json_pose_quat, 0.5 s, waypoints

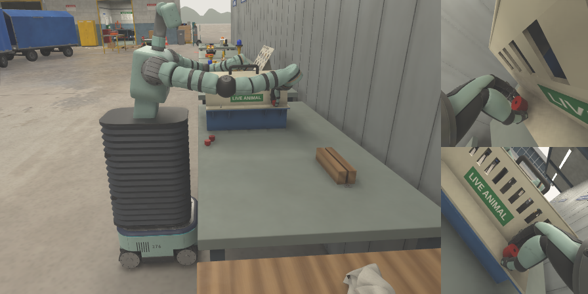R 624 -153 146, -5 23 -97, -18 96 23, 25, tips 13 18 104, 18 54 106, 3 56 105. L 629 184 147, 23 -7 -97, -93 28 -24, 26, tips 12 -18 105, 17 -57 105, 4 -55 106. Base. Camera 284 -1614 507, 5 93 -37, 100 -6 -2
{"right": {"position": [0.624, -0.153, 0.146], "rotation": [0.014, 0.090, -0.989, -0.117], "gripper": 0.025, "thumb": [0.013, 0.018, 0.104], "index": [0.018, 0.054, 0.106], "middle": [0.003, 0.056, 0.105]}, "left": {"position": [0.629, 0.184, 0.147], "rotation": [0.073, -0.594, 0.795, -0.098], "gripper": 0.026, "thumb": [0.012, -0.018, 0.105], "index": [0.017, -0.057, 0.105], "middle": [0.004, -0.055, 0.106]}, "base": [0.000, 0.000, 0.000]}

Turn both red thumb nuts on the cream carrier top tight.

{"right": {"position": [0.623, -0.152, 0.145], "rotation": [-0.029, -0.233, -0.965, -0.113], "gripper": 0.006, "thumb": [0.014, 0.035, 0.100], "index": [0.017, 0.044, 0.102], "middle": [0.003, 0.052, 0.103]}, "left": {"position": [0.629, 0.185, 0.145], "rotation": [0.037, -0.304, 0.945, -0.113], "gripper": 0.008, "thumb": [0.013, -0.029, 0.103], "index": [0.017, -0.049, 0.104], "middle": [0.003, -0.053, 0.104]}}
